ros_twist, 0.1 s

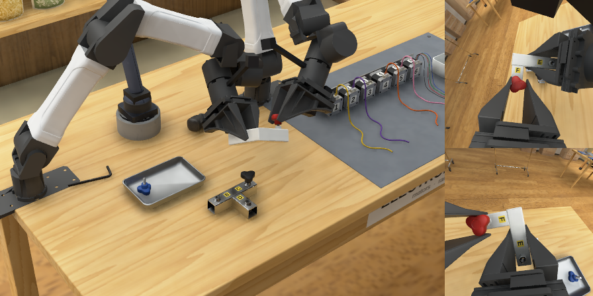R 325 60 145, 83 -31 -46, -15 -92 36, 25. L 333 118 169, 40 -75 -53, -81 -2 -59, 27. Camera 1216 -700 986, -63 49 -60, 60 80 2

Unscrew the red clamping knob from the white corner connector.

right_twist: {linear: {x: 0.000, y: 0.000, z: 0.000}, angular: {x: 0.00, y: 0.00, z: 0.00}}
right_gripper: {position: 0.015}
left_twist: {linear: {x: -0.001, y: -0.007, z: 0.000}, angular: {x: 0.67, y: -0.40, z: -0.90}}
left_gripper: {position: 0.042}
